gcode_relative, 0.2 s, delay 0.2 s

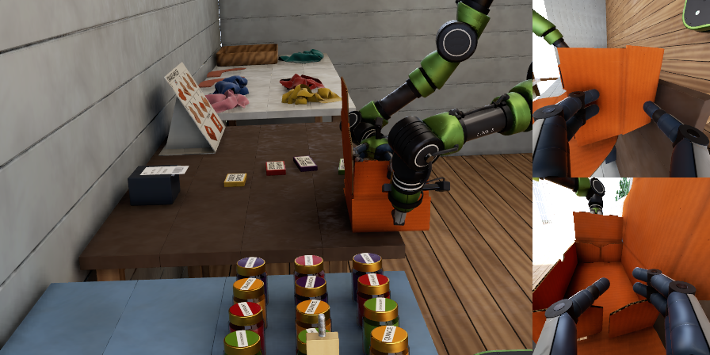R 486 -59 865, 25 96 -16, 96 -21 19, 31, tips 0 -24 145, 12 24 146, -12 23 147. L 461 213 879, 2 -93 -38, 6 38 -92, 60, tips 0 40 146, 12 -38 147, -12 -38 147. Base. Camera 656 1639 1326, 5 -96 -27, -100 -4 -5

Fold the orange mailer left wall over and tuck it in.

T1 G91 G1 X0.0 Y0.0 Z0.0 A0.0 B0.0 C0.0 S31.3
T2 G91 G1 X0.2 Y-10.3 Z-9.0 A12.0 B-0.3 C1.0 S60.4
